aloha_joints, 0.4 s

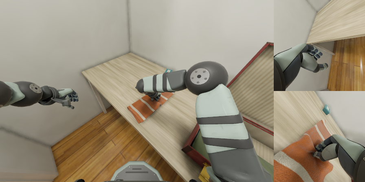R joints 125 -3 41 91 66 -8 40, 549 -118 17, 0 1 -100, 70 -72 -1, 3, tips 11 26 105, 18 41 105, 3 43 105, -11 39 103. L joints 170 66 45 134 78 -7 -24, 399 308 164, 0 0 -100, -100 -9 0, 30, tips 13 -18 104, 18 -61 105, 3 -61 105, -11 -61 103. Torso joints 571. Base. Head 0 46. Camera 133 3 526, 70 0 -72, 0 -100 0
[2.965, 1.156, 0.785, 2.340, 1.369, -0.115, -0.422, 0.38, 0.013, -0.018, 0.104, 0.018, -0.061, 0.105, 0.003, -0.061, 0.105, -0.011, -0.061, 0.103, 2.186, -0.054, 0.716, 1.591, 1.144, -0.137, 0.705, 0.04, 0.011, 0.026, 0.105, 0.018, 0.041, 0.105, 0.003, 0.043, 0.105, -0.011, 0.039, 0.103, 0.571, 0.000, 0.000, 0.000, 0.001, 0.799]

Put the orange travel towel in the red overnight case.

[2.967, 1.158, 0.785, 2.342, 1.372, -0.117, -0.422, 0.38, 0.013, -0.018, 0.104, 0.017, -0.062, 0.105, 0.003, -0.061, 0.105, -0.011, -0.061, 0.103, 2.239, -0.045, 0.731, 1.600, 1.159, -0.179, 0.682, 0.00, 0.018, 0.068, 0.082, 0.015, 0.017, 0.091, 0.005, 0.029, 0.099, -0.011, 0.038, 0.102, 0.571, 0.000, 0.000, 0.000, 0.001, 0.799]
